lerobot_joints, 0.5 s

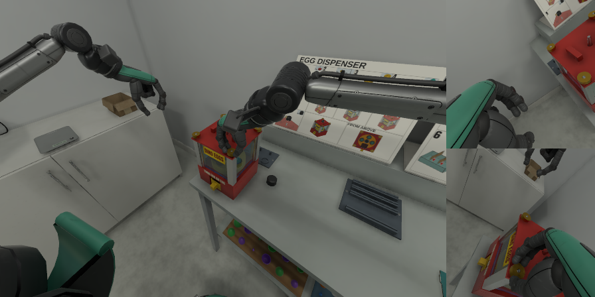R joints 107 15 -92 99 86 -51 22, 428 164 1025, 2 5 -100, 40 92 5, 19, tips 14 31 124, 24 62 125, 7 67 125, -10 42 60, -21 40 55. L joints 120 94 -92 105 96 -73 -3, 458 439 1087, 0 -1 -100, -97 25 0, 31, tips 15 -24 125, 24 -70 125, 6 -70 125, -10 -41 66, -22 -39 59. Torso joints 246. Base. Head 25 34. Camera 133 37 1307, 68 35 -65, 42 -91 -5
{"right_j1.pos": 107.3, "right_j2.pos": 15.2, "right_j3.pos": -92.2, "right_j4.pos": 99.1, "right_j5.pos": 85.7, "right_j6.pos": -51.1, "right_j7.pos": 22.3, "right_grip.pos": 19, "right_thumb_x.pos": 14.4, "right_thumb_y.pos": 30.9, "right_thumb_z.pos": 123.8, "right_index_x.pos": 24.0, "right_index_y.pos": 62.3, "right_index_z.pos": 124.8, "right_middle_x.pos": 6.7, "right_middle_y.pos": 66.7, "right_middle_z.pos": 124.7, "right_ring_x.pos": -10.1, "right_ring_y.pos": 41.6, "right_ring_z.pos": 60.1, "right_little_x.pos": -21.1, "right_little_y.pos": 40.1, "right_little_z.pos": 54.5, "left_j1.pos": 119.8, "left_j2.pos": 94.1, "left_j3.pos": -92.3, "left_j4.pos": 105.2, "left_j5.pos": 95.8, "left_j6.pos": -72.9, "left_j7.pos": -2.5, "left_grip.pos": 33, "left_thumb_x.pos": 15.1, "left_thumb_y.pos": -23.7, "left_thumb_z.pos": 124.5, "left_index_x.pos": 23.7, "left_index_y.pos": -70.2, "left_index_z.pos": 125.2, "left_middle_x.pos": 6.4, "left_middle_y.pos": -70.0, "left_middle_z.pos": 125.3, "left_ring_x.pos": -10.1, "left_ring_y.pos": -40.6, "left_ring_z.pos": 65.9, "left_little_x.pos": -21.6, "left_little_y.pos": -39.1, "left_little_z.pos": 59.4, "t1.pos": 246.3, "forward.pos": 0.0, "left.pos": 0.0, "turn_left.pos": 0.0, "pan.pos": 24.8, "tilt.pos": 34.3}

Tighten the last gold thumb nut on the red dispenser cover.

{"right_j1.pos": 112.7, "right_j2.pos": 2.1, "right_j3.pos": -94.5, "right_j4.pos": 98.4, "right_j5.pos": 66.5, "right_j6.pos": -81.1, "right_j7.pos": 92.8, "right_grip.pos": 4, "right_thumb_x.pos": 18.2, "right_thumb_y.pos": 44.4, "right_thumb_z.pos": 119.8, "right_index_x.pos": 23.0, "right_index_y.pos": 57.3, "right_index_z.pos": 123.9, "right_middle_x.pos": 5.6, "right_middle_y.pos": 60.7, "right_middle_z.pos": 122.9, "right_ring_x.pos": -9.9, "right_ring_y.pos": 42.7, "right_ring_z.pos": 57.2, "right_little_x.pos": -21.2, "right_little_y.pos": 41.3, "right_little_z.pos": 52.3, "left_j1.pos": 119.7, "left_j2.pos": 93.9, "left_j3.pos": -92.3, "left_j4.pos": 105.0, "left_j5.pos": 95.8, "left_j6.pos": -72.9, "left_j7.pos": -2.5, "left_grip.pos": 32, "left_thumb_x.pos": 15.0, "left_thumb_y.pos": -23.6, "left_thumb_z.pos": 124.5, "left_index_x.pos": 23.6, "left_index_y.pos": -70.5, "left_index_z.pos": 125.1, "left_middle_x.pos": 6.4, "left_middle_y.pos": -70.0, "left_middle_z.pos": 125.4, "left_ring_x.pos": -10.1, "left_ring_y.pos": -40.6, "left_ring_z.pos": 65.8, "left_little_x.pos": -21.1, "left_little_y.pos": -39.2, "left_little_z.pos": 59.1, "t1.pos": 246.2, "forward.pos": 0.0, "left.pos": -0.1, "turn_left.pos": 0.0, "pan.pos": 24.7, "tilt.pos": 34.3}
